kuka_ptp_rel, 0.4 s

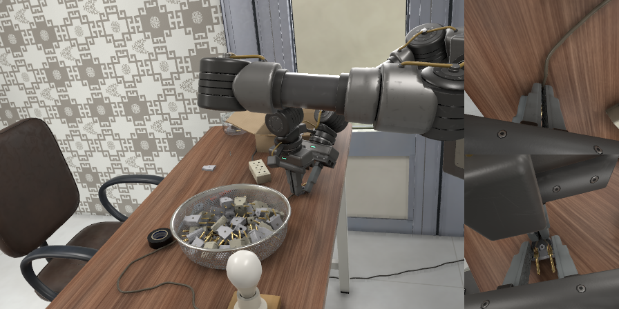R joints 88 -18 -117 62 -21 23 -99, 472 280 766, -19 68 -71, 96 27 0, 30. L joints 103 47 -117 117 -66 1 83, 465 304 770, 3 -9 -100, 96 27 1, 4. Torso joints 596. Camera -385 848 1335, 84 -37 -40, -46 -88 -14

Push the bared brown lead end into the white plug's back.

R: PTP_REL {A1 0.13, A2 0.20, A3 0.11, A4 0.61, A5 0.02, A6 -0.41, A7 0.04}
R: GRIP(1.1)
L: PTP_REL {A1 1.56, A2 0.67, A3 0.76, A4 0.91, A5 -1.15, A6 1.44, A7 0.43}
L: GRIP(0.1)
